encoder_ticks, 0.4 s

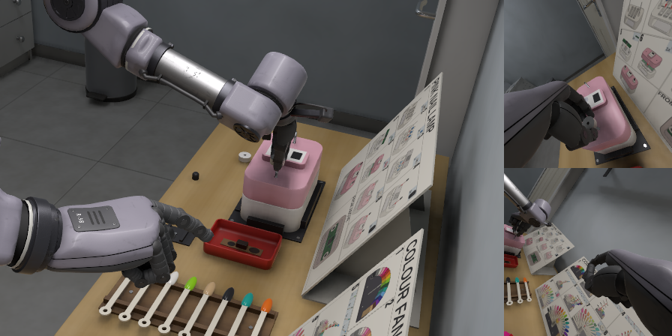R joints -34 23 127 66 -38 -53, 329 -200 292, 35 33 -88, 64 60 48, 0, tips 32 78 95, 26 110 122, 5 41 64, -11 37 59, -27 36 54. L joints -6 -7 78 -44 -83 110, 329 327 140, 0 1 -100, 18 -98 -1, 18, tips 15 -30 124, 22 -62 125, 5 -64 125, -12 -42 56, -28 -40 51. Torso joints 700. Base. Camera 539 -686 759, -21 82 -53, 95 30 10
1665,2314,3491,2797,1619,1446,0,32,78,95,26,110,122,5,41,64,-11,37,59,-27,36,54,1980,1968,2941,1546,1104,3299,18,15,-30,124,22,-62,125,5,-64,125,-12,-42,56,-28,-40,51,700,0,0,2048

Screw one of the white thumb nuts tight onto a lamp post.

1665,2314,3492,2796,1618,1448,0,32,79,95,27,110,122,5,41,64,-11,37,58,-27,36,54,1975,1966,2966,1547,1090,3283,3,19,-57,113,21,-48,120,5,-52,120,-12,-43,56,-28,-40,50,700,0,0,2048
